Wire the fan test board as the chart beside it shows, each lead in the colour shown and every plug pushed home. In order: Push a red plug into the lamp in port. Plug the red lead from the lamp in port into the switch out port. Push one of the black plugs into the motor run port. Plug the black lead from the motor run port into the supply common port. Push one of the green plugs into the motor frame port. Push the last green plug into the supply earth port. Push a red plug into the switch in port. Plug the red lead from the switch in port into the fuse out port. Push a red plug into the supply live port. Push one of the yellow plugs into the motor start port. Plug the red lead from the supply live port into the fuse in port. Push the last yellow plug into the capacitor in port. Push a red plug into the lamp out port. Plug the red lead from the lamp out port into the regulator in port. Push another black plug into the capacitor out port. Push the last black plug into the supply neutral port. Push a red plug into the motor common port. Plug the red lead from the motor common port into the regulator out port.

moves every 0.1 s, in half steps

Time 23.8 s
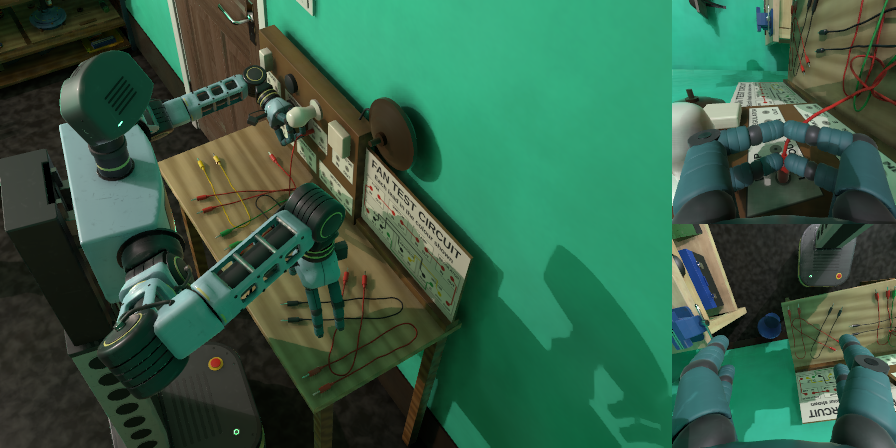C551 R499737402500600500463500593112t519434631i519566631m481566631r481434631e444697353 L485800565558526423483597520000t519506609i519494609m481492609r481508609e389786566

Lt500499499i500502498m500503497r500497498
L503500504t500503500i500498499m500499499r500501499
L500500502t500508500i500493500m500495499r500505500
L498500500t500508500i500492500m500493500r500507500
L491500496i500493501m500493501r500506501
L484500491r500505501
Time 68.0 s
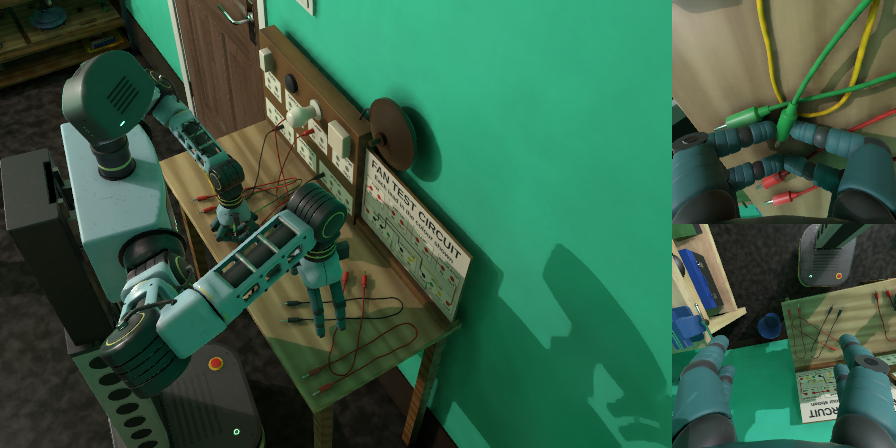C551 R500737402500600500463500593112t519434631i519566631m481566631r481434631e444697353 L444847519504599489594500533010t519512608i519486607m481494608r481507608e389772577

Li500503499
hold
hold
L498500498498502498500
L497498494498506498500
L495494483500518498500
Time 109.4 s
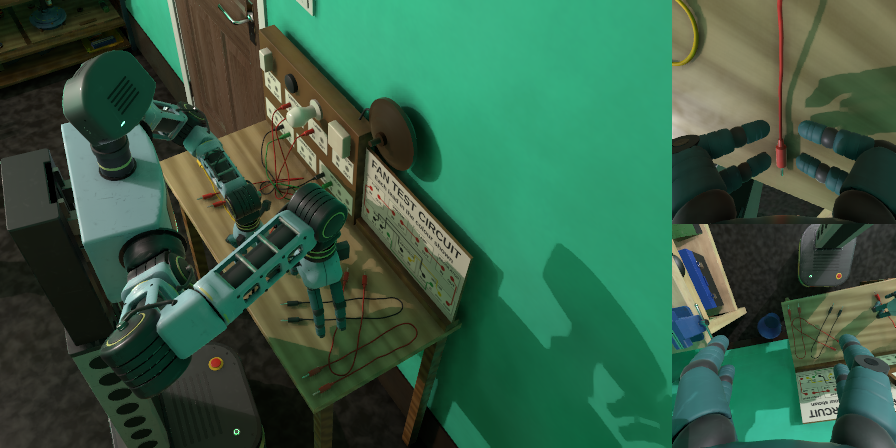C551 R500737402500600500463500593112t519434631i519566631m481566631r481434631e443698353 L457842503505600508588499452024t519520609i519480609m481480609r481520609e411785562

L496516513500496502500t500497498i500504498m500504497r500496498
L497526515500494502500t500499500i500501500m500501500r500499500
L496532513t500498499i500503499m500503499r500497499
L497528507t500500501i500500501m500500501r500500501
L498522502t500498499i500503499m500503499r500497499
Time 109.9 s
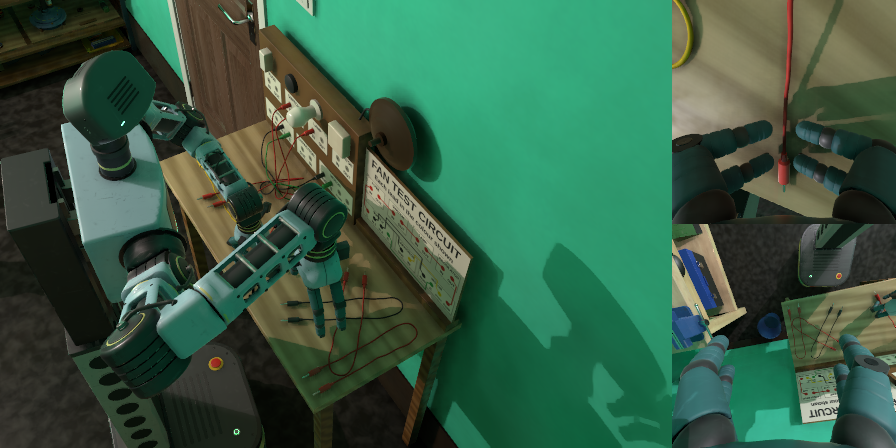C551 R500737402500600500463500593112t519434631i519566631m481566631r481434631e443698353 L457846505503600508589501455019t519518608i519483608m481483608r481517608e409785562

L498512502t500500501i500501500m500501500r500500501
Lt500498500i500503499m500503499r500497499
Lt500500501i500500501m500500501r500500501
Lt500498499i500503499m500503499r500497499
Lt500500501i500499501m500499502r500501502
hold
L498502500t500496501i500504501m500503502r500497502
L498504500t500495500
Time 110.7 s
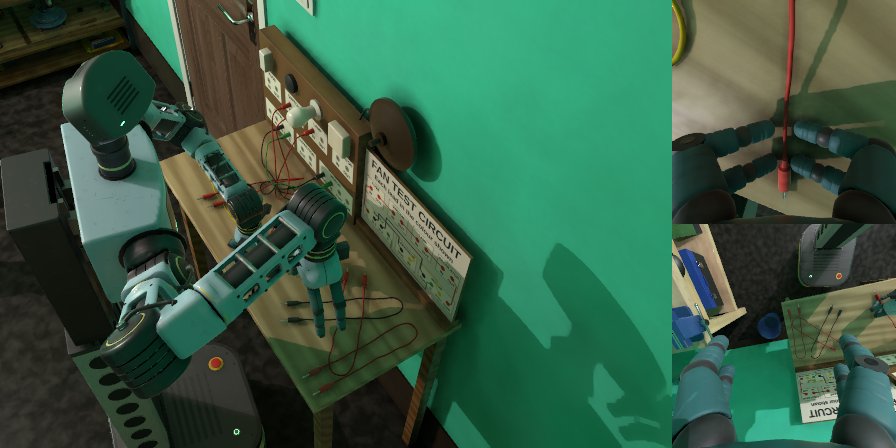C551 R500737402500600500463500593112t519434631i519566631m481566631r481434631e444697353 L457848505503600508589500455015t519516609i519485609m481486608r481514608e409786562

Lt500495499m500504501
Lt500495500i500505500m500504501r500496501
Lt500495500i500505500m500504501
Lt500495500i500505500m500501502r500497502
Lt500495500i500505500m500498502r500502502
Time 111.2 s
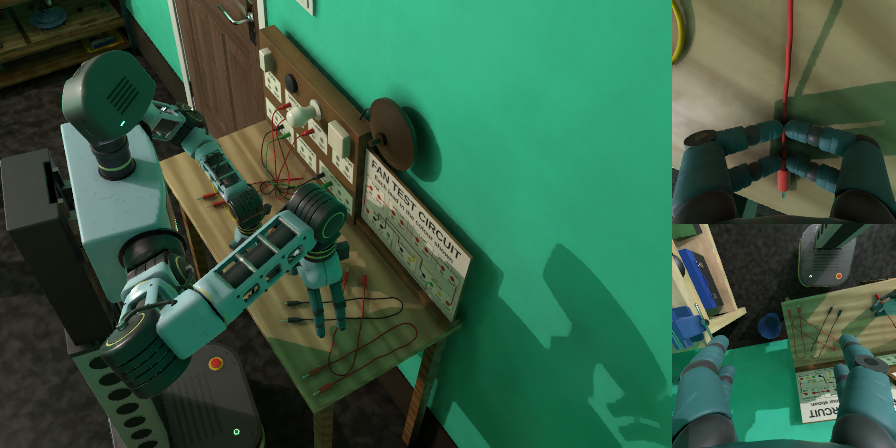C551 R500737402500600500463500593112t519434631i519566631m481566631r481434631e444697353 L457848505503600507589500455000t519507609i519492609m481491608r481510608e409786562

Lt500499499i500502499m500501500r500499500
Lt500497498i500504497m500504499r500496499
Lm500505499
Lt500497498i500504497r500496499
hold
hold
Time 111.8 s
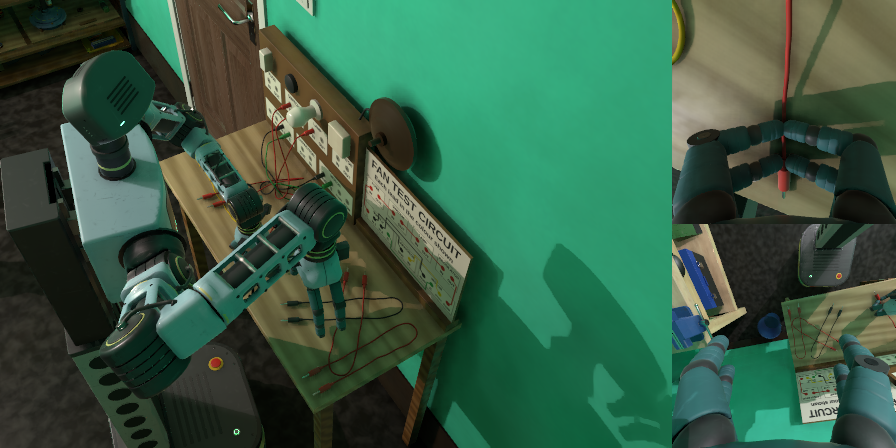C551 R500737402500600500463500593112t519434631i519566631m481566631r481434631e444697353 L457848505503600507589500455000t519506609i519493609m481492608r481509608e409786562

L498500502
L498492502
L497478507502496500500
L496464513500492498500
L492452532498478498500r500496498
L486448554498464498500
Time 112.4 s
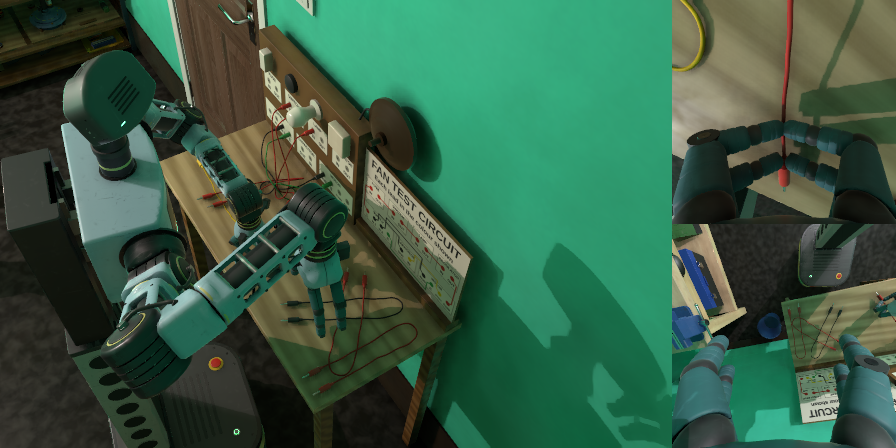C551 R500737402500600500463500593112t519434631i519566631m481566631r481434631e443698353 L457843507504600507591500459000t519506609i519493609m481492609r481509609e408784564

L479448583495442497500
L473450607495426497500m500504497
L470452622495414495500
L467452628495408495500
L465452631495404493500
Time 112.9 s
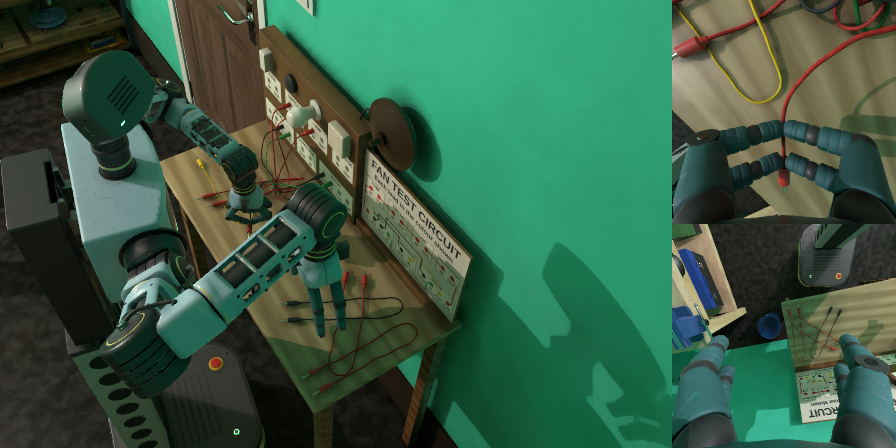C551 R500737403500600500463500593112t519434631i519566631m481566631r481434631e443698353 L452833527503600505600496507000t519506609i519493609m481492609r481509609e394774576

L467452628497404492500
L469452628499404492500
L468452626499404492500i500504497
L470452624501404492500
L472452621501404492500
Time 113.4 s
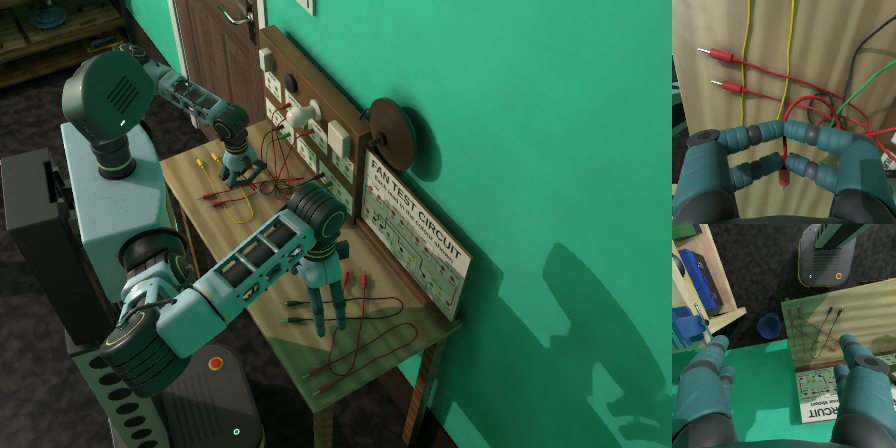C551 R499737403500600500463500593112t519434631i519566631m481566631r481434631e444698353 L447823553506600506573492568000t519506609i519493609m481492609r481509609e376753583

L474452621502404491500
L476452620504404491500
L477452618507404493500
L479452618507404493500
L481452617507402495500
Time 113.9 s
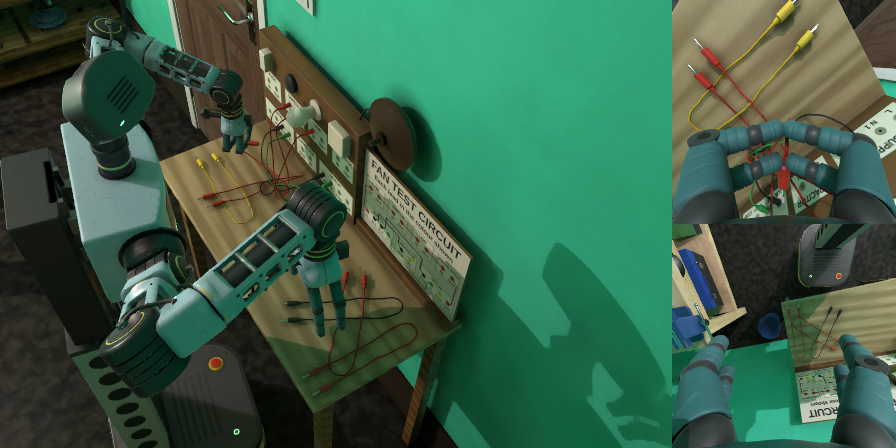C551 R499737403500600500463500593112t519434631i519566631m481566631r481434631e444697353 L443814578505599512514487598000t519506609i519494609m481492609r481509609e368737583

L485454617507404495500
L492458611507412495500
L502464601508424497500
L514472587508442499500
L523480571506458499500
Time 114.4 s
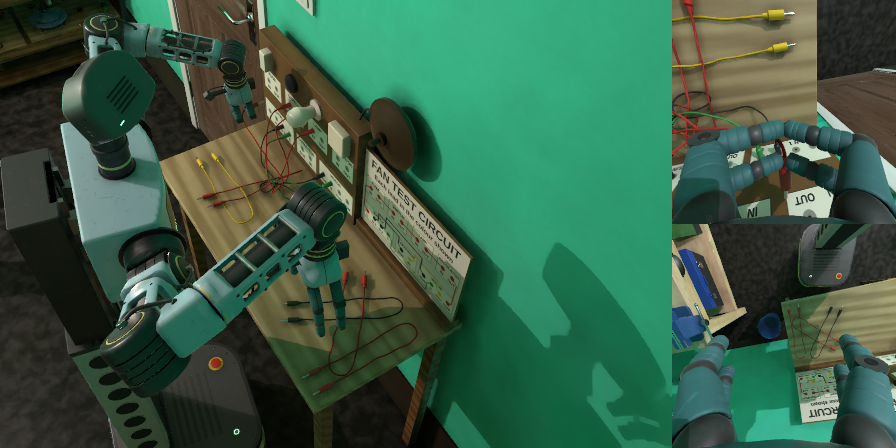C551 R499737403500600500463500593112t519434631i519566631m481566631r481434631e444697353 L443806600500598517456484589000t519506609i519494609m481492609r481509609e368737583

L528488550504476499500
L528494531
L521498516
L512500508
L505498503
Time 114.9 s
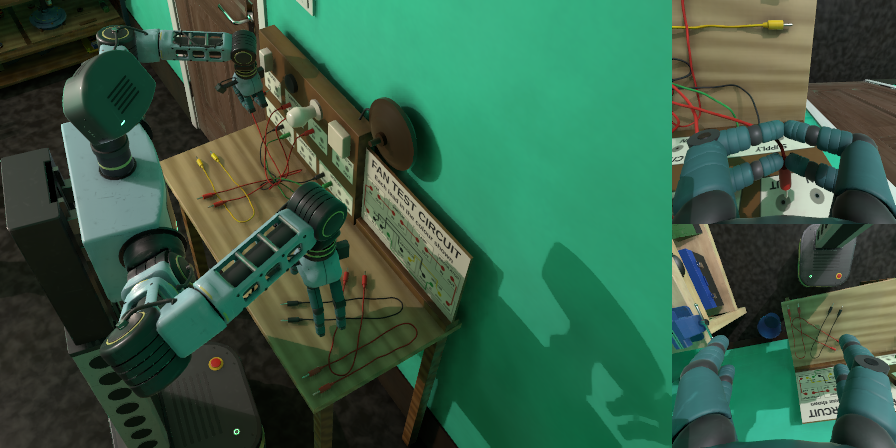C551 R500737403500600500463500593112t519434631i519566631m481566631r481434631e443698353 L448805607498598518447483583000t519506609i519494609m481492609r481509609e373744584

hold
L500498500
hold
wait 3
L497498496
hold
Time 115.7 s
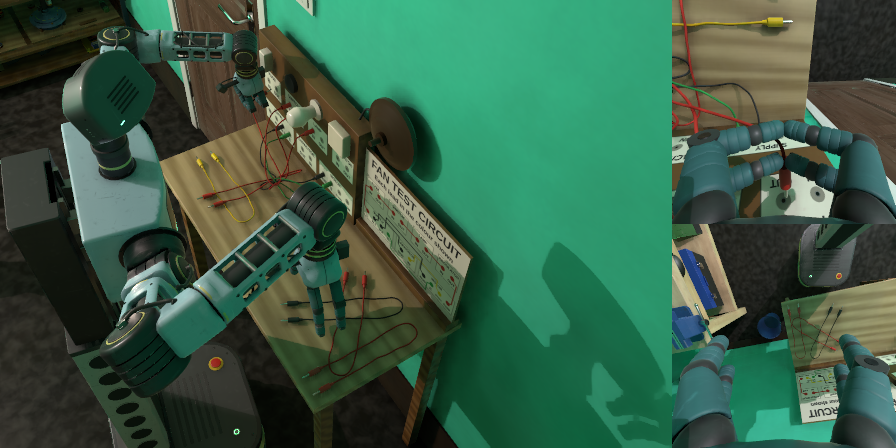C551 R499737403500600500463500593112t519434631i519566631m481566631r481434631e443698353 L448805607498598519447483583000t519506609i519494609m481492609r481509609e374745584

hold
hold
L502498500498502502500
L505498503497504507500
L509496506496506509500
L514498508496506509500
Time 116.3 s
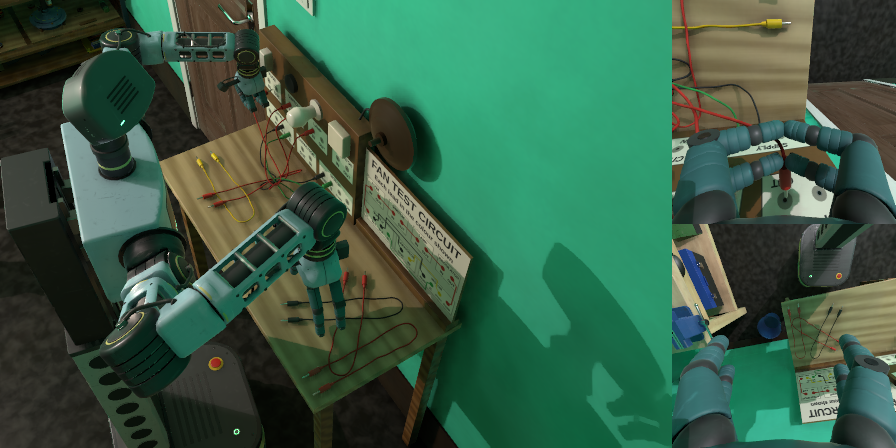C551 R499737403500600500463500593112t519434631i519566631m481566631r481434631e443698353 L449805608496598518449483584000t519506609i519494609m481492609r481509609e376747584

L514498510
L514498510
L512498508
L509498504
L505498503
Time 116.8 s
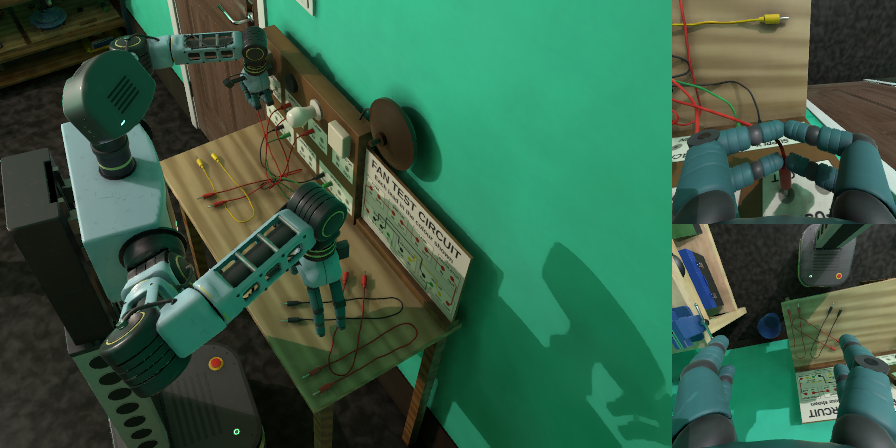C551 R499737403500600500463500593112t519434631i519566631m481566631r481434631e443698353 L452805609493598516451482585000t519506609i519494609m481492609r481509609e380751584

hold
hold
hold
hold
hold
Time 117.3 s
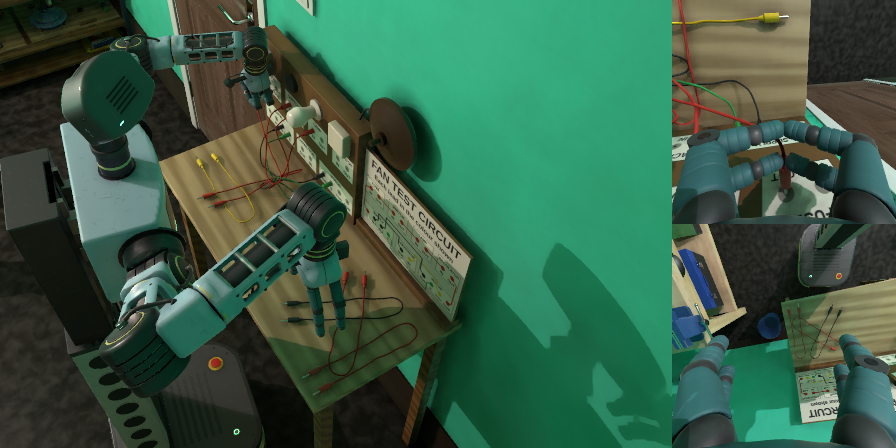C551 R499737403500600500463500593112t519434631i519566631m481566631r481434631e444697353 L452804610493598517451482585000t519506609i519494609m481492609r481509609e381751584

hold
L504496501502500498500
L507492503503502495500
L513490506505502493500
L518490509505502493500
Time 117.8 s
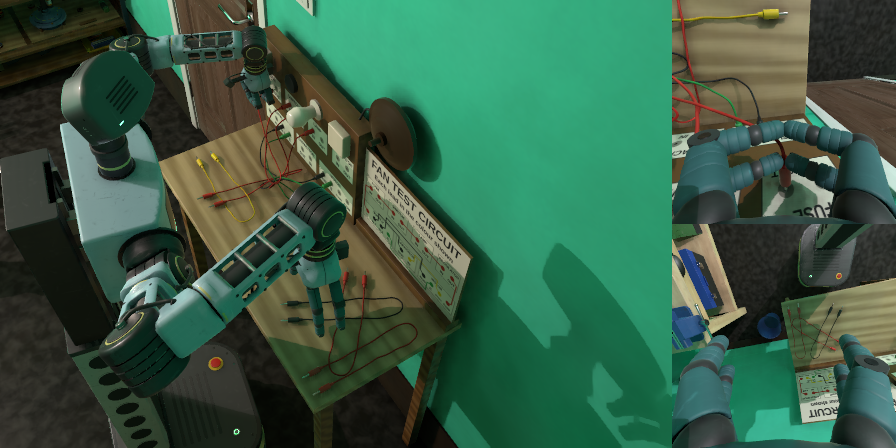C551 R499737403500600500463500593112t519434631i519566631m481566631r481434631e444697353 L453804610495598518451482585000t519506609i519494609m481492609r481509609e380751584

L520494510
L516496511
L514498508
hold
hold
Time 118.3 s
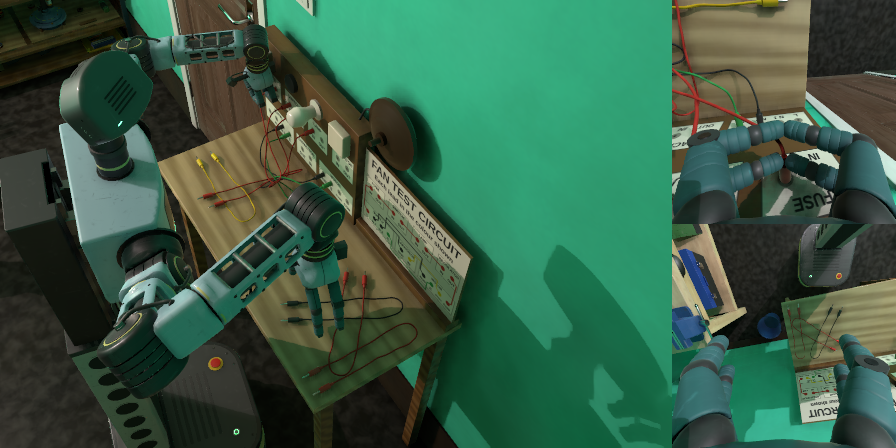C551 R499737402500600500463500593112t519434631i519566631m481566631r481434631e444697353 L455803611498598520451482585000t519506609i519494609m481492609r481509609e382752584

L507500505
hold
hold
Lt500499499i500502498m500502498r500497498
L505498503t500505500i500496500m500497500r500503500
L502498500t500512500i500489500m500490500r500509500
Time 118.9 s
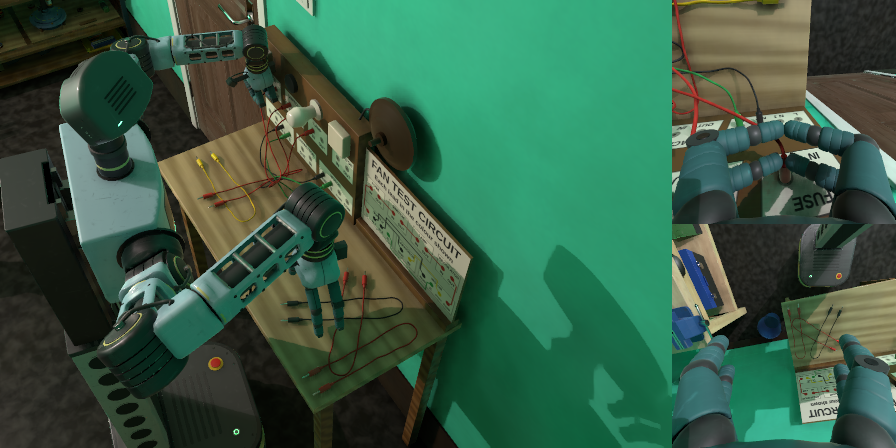C551 R499737402500600500463500593112t519434631i519566631m481566631r481434631e444697353 L455803611499598520451482585000t519508609i519492608m481490609r481510609e382752584

L497498496t500513500i500487500m500489500r500511500
L491498494m500490500r500511500
L486496488i500494500m500495500r500508500
L479492484r500506500
L472488479r500502500
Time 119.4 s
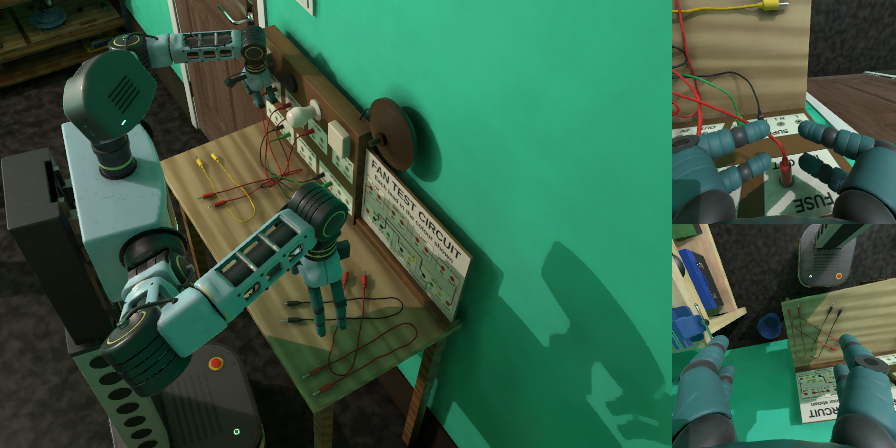C551 R500737403500600500463500593112t519434631i519566631m481566631r481434631e444697353 L453803610498598520451482585024t519520609i519480609m481480609r481523609e379750584

L468482471498494500500r500499500
L467480463498484500500r500497500
L469488451496464501500
L471500442494444501500
L475514433492422499500
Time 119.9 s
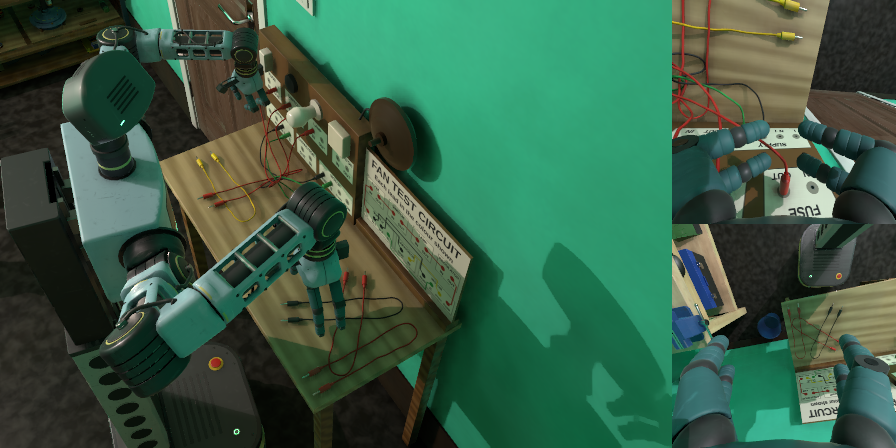C551 R499737403500600500463500593112t519434631i519566631m481566631r481434631e444697353 L447801601494598517434483574024t519520609i519480609m481480609r481520609e374744584

L479526429492406499500
L480534426491394498500
L482540426491390496500
L483542428491388496500
L483544430491388494500
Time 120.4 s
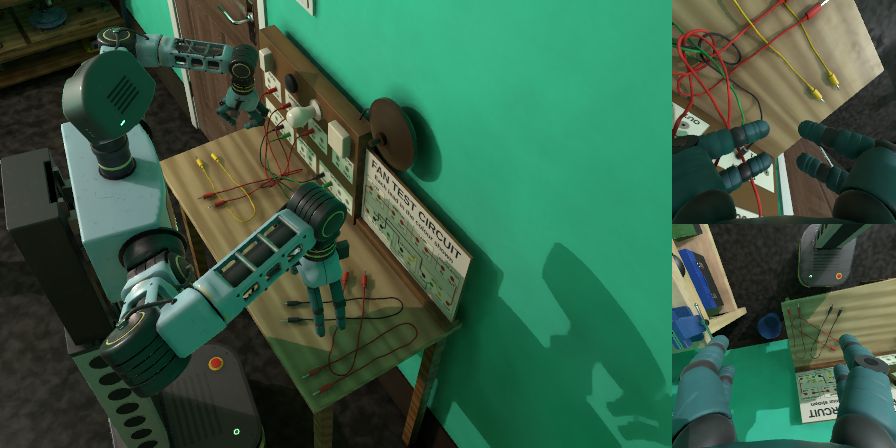C551 R499737403500600500463500593112t519434631i519566631m481566631r481434631e443697353 L443808587488599505401488512024t519520609i519480609m481480609r481520609e373745584

L484544434493386493500
L484546438495386493500
L483546440496386491500
L483544442496388491500
L480544445498388490500
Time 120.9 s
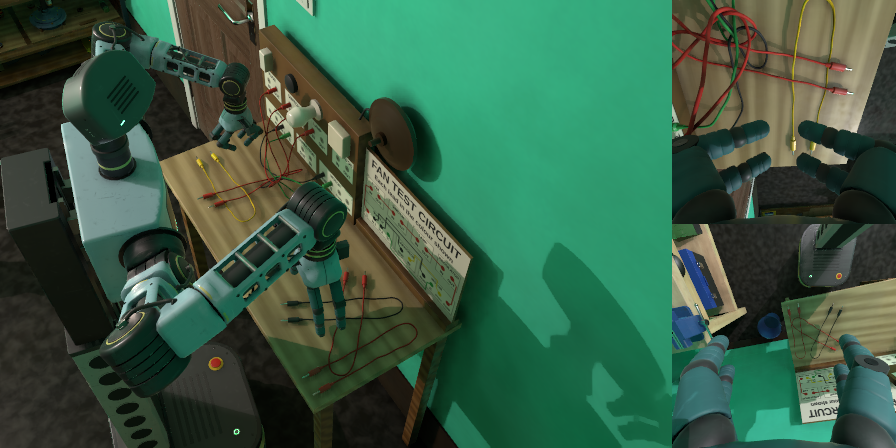C551 R499737403500600500463500593112t519434631i519566631m481566631r481434631e443697353 L440817575494600495422492438024t519520609i519480609m481480609r481520609e370742583

L478546445500388490500
L476550449502388489500
L474556450502388489500
L472562450504388489500
L469566451504388491500
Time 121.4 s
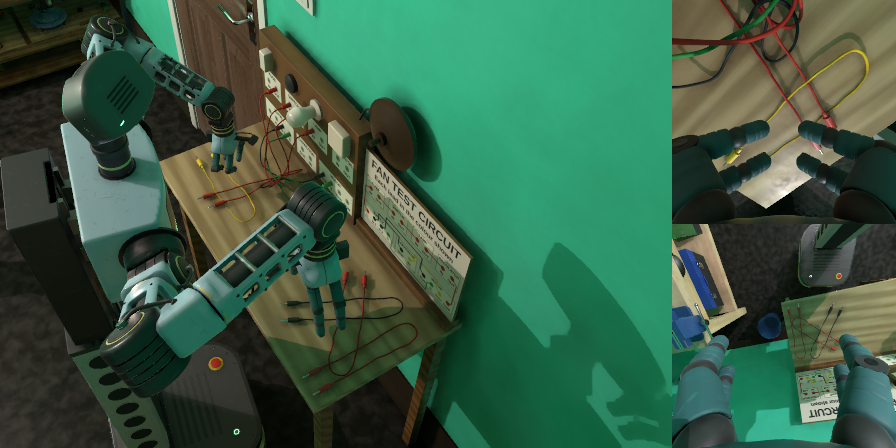C551 R499737403500600500463500593112t519434631i519566631m481566631r481434631e444697353 L435829565505600497488498401024t519520609i519480609m481480609r481520609e367737583

L467564455505398493500
L468560459505412493500
L471552467503434495500
L473542475504456497500
L481530483502476500500
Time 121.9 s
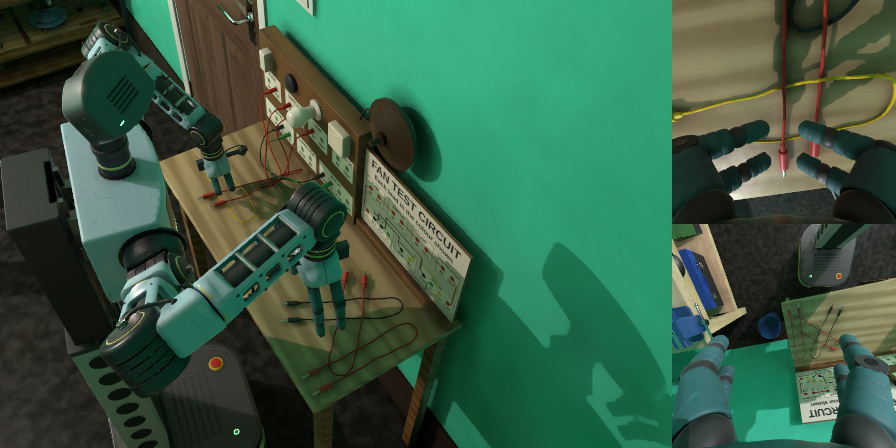C551 R499737403500600500463500593112t519434631i519566631m481566631r481434631e444697353 L429840558508600503538500408024t519520609i519480609m481480609r481520609e368742583

L486518492
hold
L496504499
hold
hold
hold
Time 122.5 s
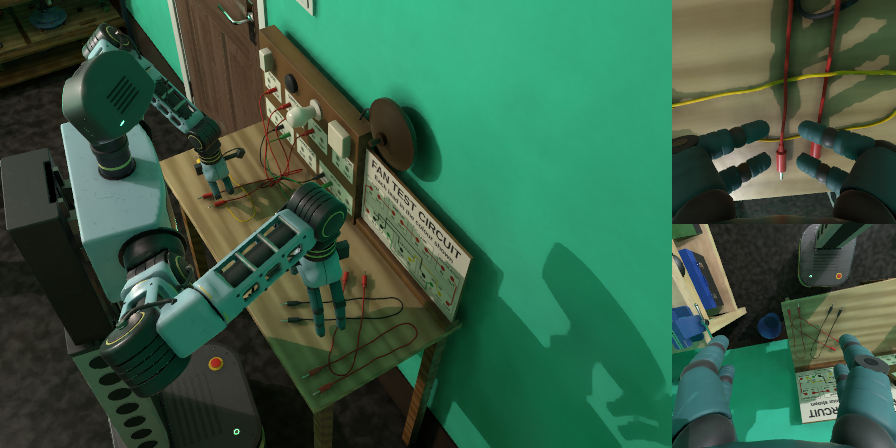C551 R499737403500600500463500593112t519434631i519566631m481566631r481434631e444697353 L428842558507600504541500409024t519520609i519480609m481480609r481520609e368743583

L493506497495504497500t500499500i500501500m500501500r500499500
L489514496493508495500t500498499i500503499m500503499r500497499
L487524496491510496500t500497500i500503500m500503500r500497500
L487528498493508495500t500499500i500502499m500503499r500498499
L491524498t500501501i500500501m500500501r500500501
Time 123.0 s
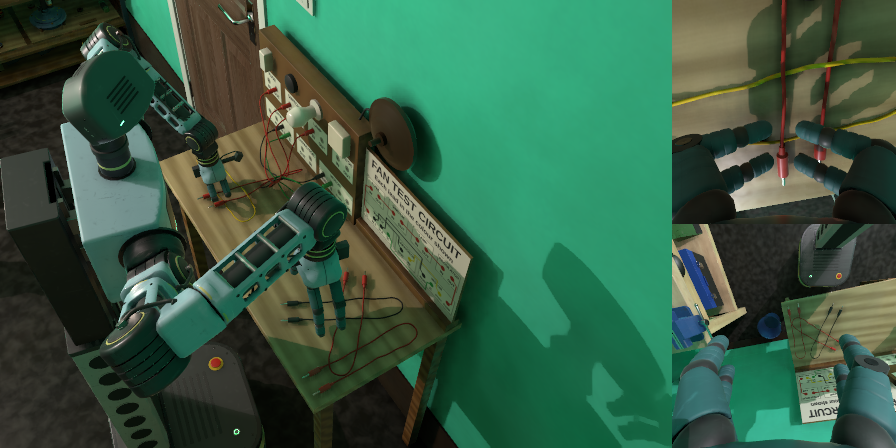C551 R499737403500600500463500593112t519434631i519566631m481566631r481434631e444697353 L427846557510600499537495407019t519518609i519482608m481483609r481517608e367742583

L496518499t500499499i500502499m500502499r500498499
L500510500t500500501i500499501m500500501r500501501
L505504503t500498499i500502499m500502499r500498499
L509502504t500500501i500500501m500500501r500500501
L511502506m500499501
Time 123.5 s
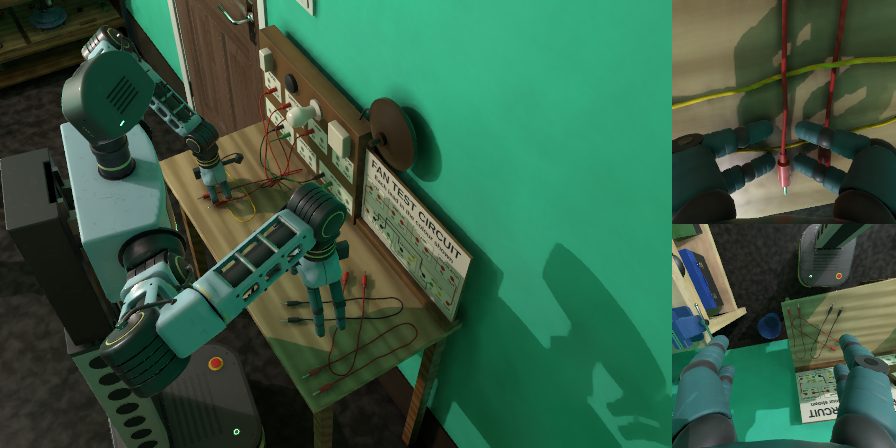C551 R499737403500600500463500593112t519434631i519566631m481566631r481434631e444697353 L427847558510599498536495407018t519517609i519483609m481484608r481517609e367744582

hold
L504502501m500498502
L500504500
Lm500497502
hold
Lm500497503
Lm500497503
hold
Lm500496504
hold
Lt500495500i500505500m500503502r500495500
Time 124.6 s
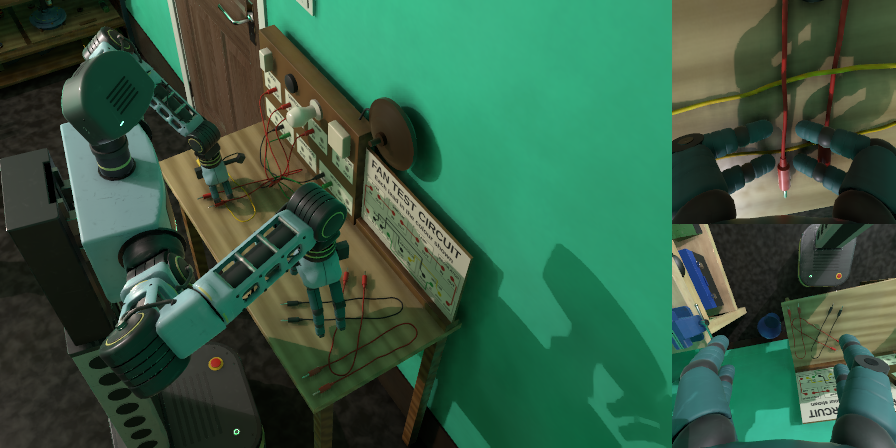C551 R499737402500600500463500593112t519434631i519566631m481566631r481434631e444697353 L428847558510599499536495407019t519517609i519483609m481484608r481517609e368745582

hold
Lt500495500i500505500m500504501r500495500
Lt500495500i500505500m500504501r500495500
Lt500495500i500505500m500504502r500496501
Lt500495500i500505500r500496501
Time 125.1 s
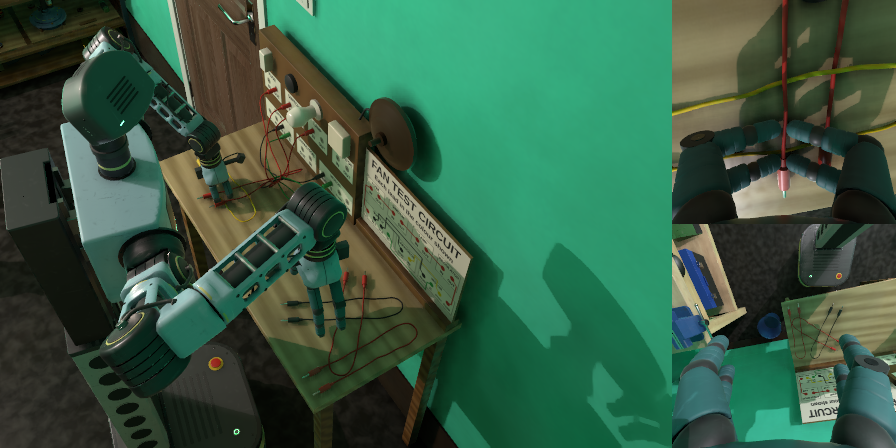C551 R499737403500600500463500593112t519434631i519566631m481566631r481434631e444697353 L428847558510599498536495407003t519509609i519490609m481490608r481510609e368745582

Lt500495500i500505500m500499502r500501501
Lt500495500i500505500m500498501
Lt500494499i500506499
Lt500494499i500506499
Lt500497497i500503497m500501500r500499499
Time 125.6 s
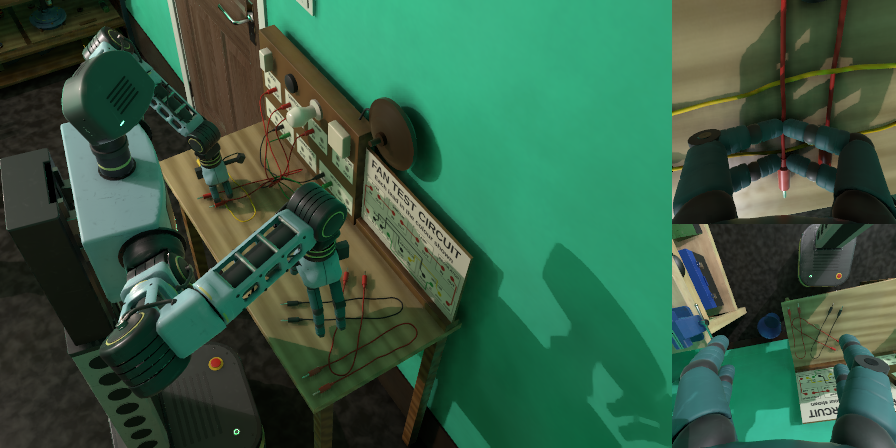C551 R499737403500600500463500593112t519434631i519566631m481566631r481434631e444697353 L428847558510599498536495407000t519505612i519492611m481490608r481510609e368745582

Lt500496496i500506495m500504499r500496498
Li500507495r500495498
Lm500504499
hold
L498500498
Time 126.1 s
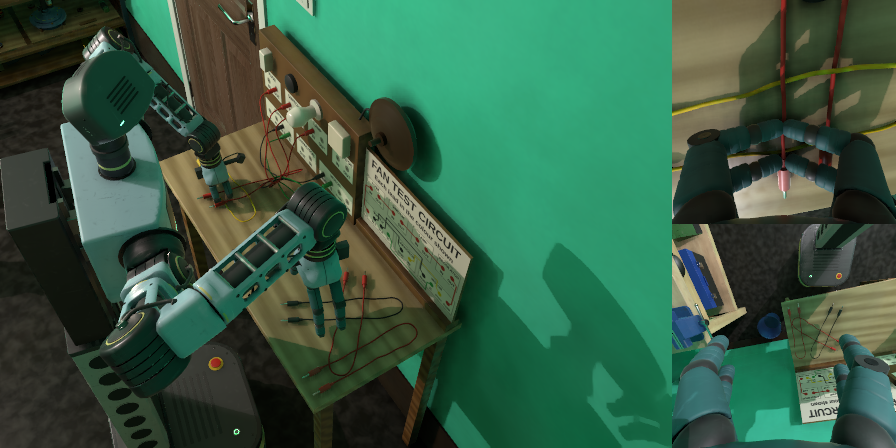C551 R499737403500600500463500593112t519434631i519566631m481566631r481434631e444697353 L428847558510599498536495407000t519506611i519493610m481491608r481509608e368745582

L498494498
L498484500500502500500
L500470502500506500500
L501454508500518500500
L505442517502534502500
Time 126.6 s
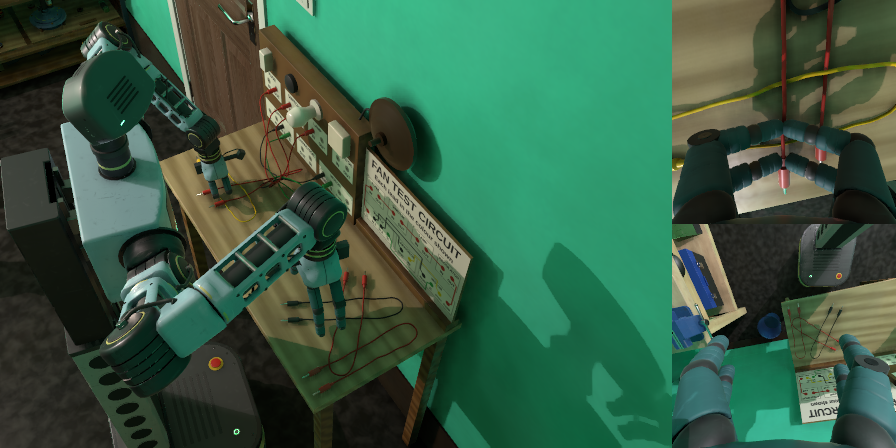C551 R499737403500600500463500593112t519434631i519566631m481566631r481434631e444697353 L428843559510599498531495405000t519506611i519493610m481491609r481509609e367742583

L507434529505554503500
L512430541505576505500
L513430548507592505500
L512434553507602503500
L510438555509606502500e488468492
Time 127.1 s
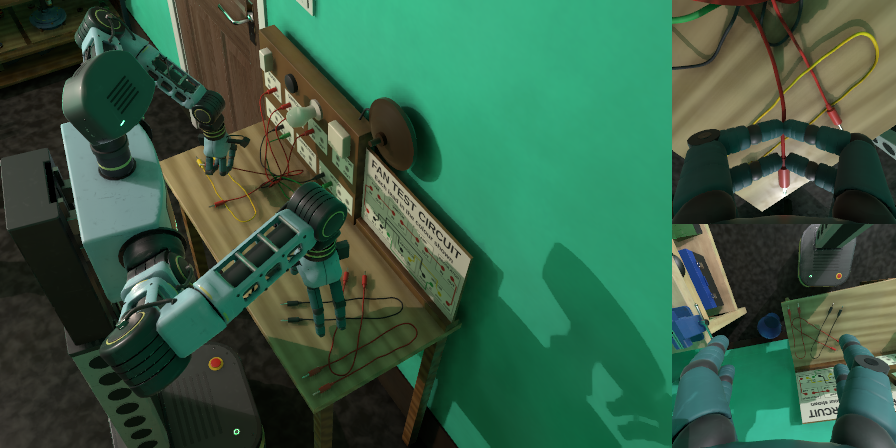C551 R500737403500600500463500593112t519434631i519566631m481566631r481434631e444697353 L431829568506600498475500403000t519506611i519493610m481491609r481509609e366731582

L509444557510608500500e490468492
L505450558510608500500e490472492
L503456560510608498500
L501458563510608498500
L500460565509608496500
